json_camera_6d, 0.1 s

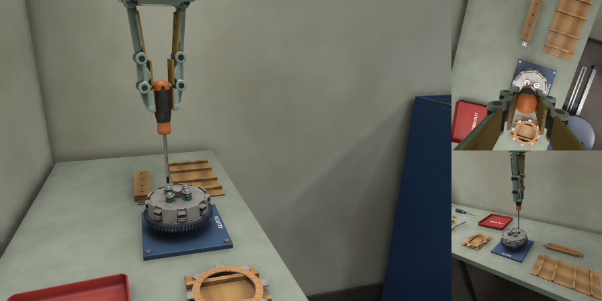R -119 -99 665, 0 95 32, 92 -13 37, 31. Base. Camera 395, 0 -95 -32
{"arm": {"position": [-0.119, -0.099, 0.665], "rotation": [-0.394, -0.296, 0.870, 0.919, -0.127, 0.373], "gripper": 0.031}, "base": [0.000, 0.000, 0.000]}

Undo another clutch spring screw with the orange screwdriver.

{"arm": {"position": [-0.118, -0.098, 0.666], "rotation": [-0.139, -0.320, 0.937, 0.990, -0.045, 0.131], "gripper": 0.021}, "base": [0.000, 0.000, 0.000]}
